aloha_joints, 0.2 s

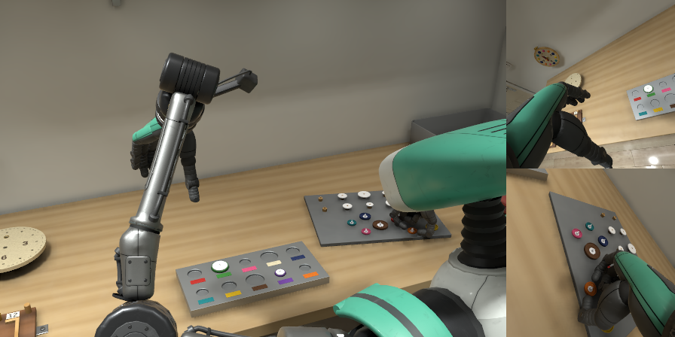R joints 94 97 -82 128 -102 51 -161, 468 -326 846, 1 1 -100, 96 28 1, 15, tips 17 26 107, 17 68 108, 6 43 74, -10 40 66, -21 39 59. L joints 121 59 -49 102 84 -115 38, 467 285 1185, 0 0 -100, -100 0 0, 96, tips 15 12 123, 21 -106 124, 4 -106 125, -13 -107 122, -28 -104 102. Torso joints 147. Base. Camera -242 613 1578, 75 -50 -44, -57 -82 -3
[2.114, 1.029, -0.854, 1.779, 1.463, -2.000, 0.660, 1.00, 0.015, 0.012, 0.123, 0.021, -0.106, 0.124, 0.004, -0.106, 0.125, -0.013, -0.107, 0.122, -0.028, -0.104, 0.102, 1.634, 1.699, -1.431, 2.236, -1.775, 0.885, -2.817, 0.16, 0.017, 0.026, 0.107, 0.017, 0.068, 0.108, 0.006, 0.043, 0.074, -0.010, 0.040, 0.066, -0.021, 0.039, 0.059, 0.147, 0.000, 0.000, 0.000]

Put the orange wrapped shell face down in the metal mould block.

[2.115, 1.028, -0.854, 1.778, 1.462, -2.001, 0.660, 1.00, 0.015, 0.012, 0.123, 0.021, -0.106, 0.124, 0.004, -0.106, 0.125, -0.013, -0.107, 0.122, -0.028, -0.104, 0.102, 1.633, 1.698, -1.434, 2.234, -1.776, 0.884, -2.818, 0.10, 0.017, 0.029, 0.107, 0.017, 0.063, 0.108, 0.006, 0.043, 0.073, -0.010, 0.040, 0.066, -0.021, 0.039, 0.059, 0.147, 0.000, 0.000, 0.000]
